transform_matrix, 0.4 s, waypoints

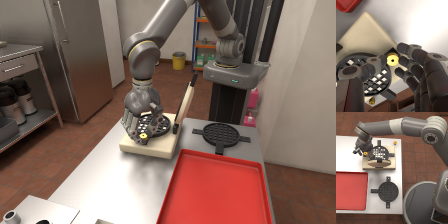R 712 -25 87, 5 -2 -100, 94 -34 5, 23, tips 0 -22 175, 30 18 177, 0 24 178, -30 18 177. Base. Camera 1097 368 497, -69 -51 -51, -60 80 0
matrix: 0.345 0.937 0.048 0.712 0.938 -0.345 -0.022 -0.025 -0.004 0.052 -0.999 0.087; gripper: 0.023; thumb: 0.000 -0.022 0.175; index: 0.030 0.018 0.177; middle: 0.000 0.024 0.178; ring: -0.030 0.018 0.177
base: 0.000 0.000 0.000

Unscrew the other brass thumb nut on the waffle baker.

matrix: -0.447 0.894 0.043 0.712 0.895 0.446 0.020 -0.028 -0.002 0.048 -0.999 0.086; gripper: 0.008; thumb: 0.000 -0.018 0.174; index: 0.030 0.019 0.177; middle: 0.000 0.017 0.176; ring: -0.030 0.019 0.177
